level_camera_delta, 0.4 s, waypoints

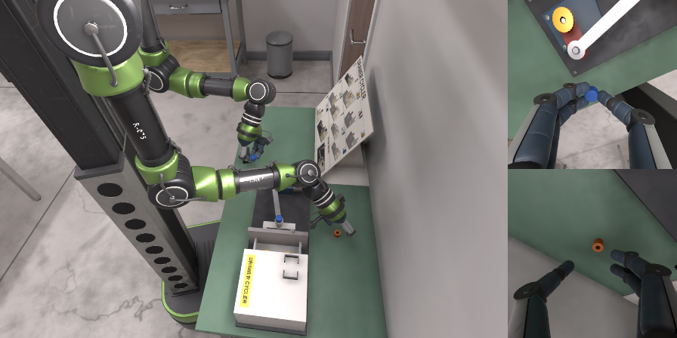R 195 843 466, 34 94 3, -55 17 82, 52, tips 0 -35 145, 12 34 147, -12 33 146. L -65 777 712, 1 100 0, -65 1 -76, 9, tips 0 15 145, 12 -12 146, -12 -11 147. Base. Camera 901, -6 76 64, 100 8 0

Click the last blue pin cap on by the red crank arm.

R502500500500499501499t500500500i500500500m500500500 L558496482500488501491t500489496i500510496m500510496 B500500501
